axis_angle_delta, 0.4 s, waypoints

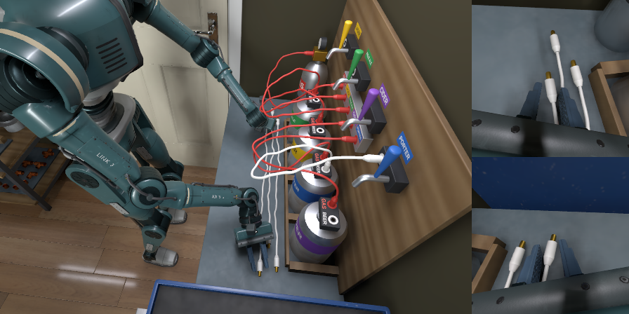R 514 -328 15, 28 -75 -60, -94 -35 0, 28. L 517 289 19, 24 64 -73, 94 -34 1, 28. Base. Camera 454 -582 839, -5 63 -78, 99 10 2

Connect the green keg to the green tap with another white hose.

right position: 0.1 0.0 -0.3; rotation: -0.11 0.99 -0.03 0.4; gripper: 0.0
left position: -0.2 0.0 -0.8; rotation: -0.35 0.92 -0.17 0.8; gripper: 2.8
base: 0.0 0.0 0.0
